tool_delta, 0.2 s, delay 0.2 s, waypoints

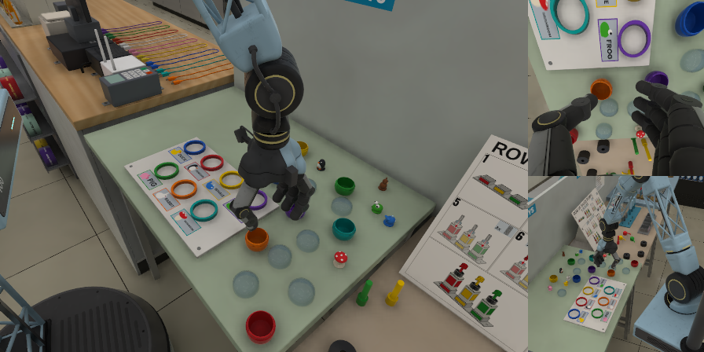R 23 465 433, 2 100 2, 82 -3 57, 62, tips 0 -44 176, 30 41 178, 0 41 178, -30 41 178. Base. Camera 548, 2 65 76, 100 -2 0

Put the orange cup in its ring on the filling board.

R498494499500497570499t500500500i500500500m500500500r500500500 B500500500
